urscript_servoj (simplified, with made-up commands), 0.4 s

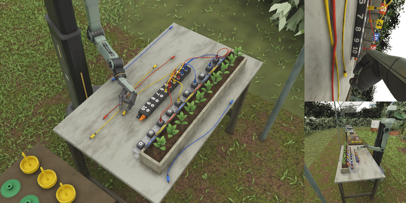R joints 97 -9 109 -12 -34 -57, -43 -527 846, -71 -50 -50, 57 -82 2, 7, tips 20 38 149, 21 75 151, 8 53 89, -14 48 80. Torso joints 642. Base. Camera -545 -1541 2270, 36 52 -77, 83 -56 0
servoj([1.6909, -0.1500, 1.9086, -0.2060, -0.5970, -0.9958])
rq_move(240)
set_thumb([0.020, 0.038, 0.149])
set_index([0.021, 0.075, 0.151])
set_middle([0.008, 0.053, 0.089])
set_ring([-0.014, 0.048, 0.080])
set_torso([0.642])
set_base([0.000, 0.000, 0.0000])

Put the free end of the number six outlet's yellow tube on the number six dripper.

servoj([1.6896, -0.1500, 1.8956, -0.2140, -0.5846, -0.9866])
set_index([0.021, 0.075, 0.150])
